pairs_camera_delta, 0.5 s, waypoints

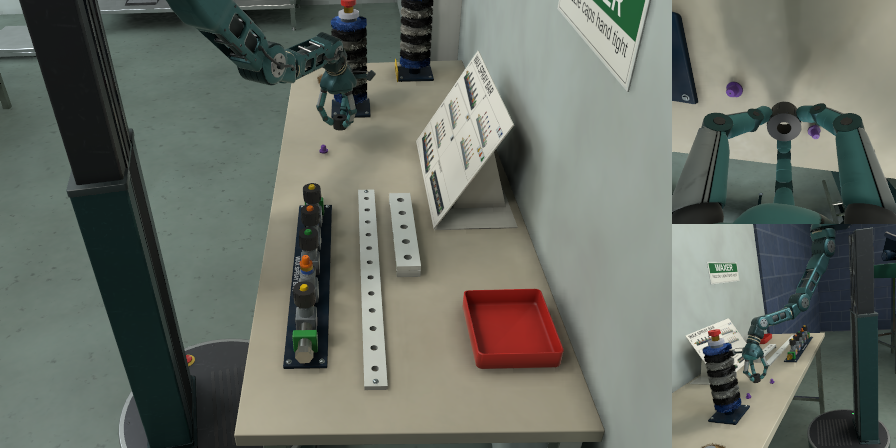R 10 -293 1837, 4 81 58, -34 56 -76, 33, tips 0 -25 152, 22 13 152, -21 12 152. Base. Camera 895, -3 -81 -58

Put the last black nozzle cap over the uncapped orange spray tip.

position x=-2 y=-36 z=-26 rotation rx=-0.1 ry=+0.0 rz=+0.1 grip=-15 thumb thumb_x=+0 thumb_y=+9 thumb_z=-3 index index_x=-12 index_y=-7 index_z=-5 middle middle_x=+13 middle_y=-7 middle_z=-6 | base forward=+0 left=+0 turn_left=+0.0
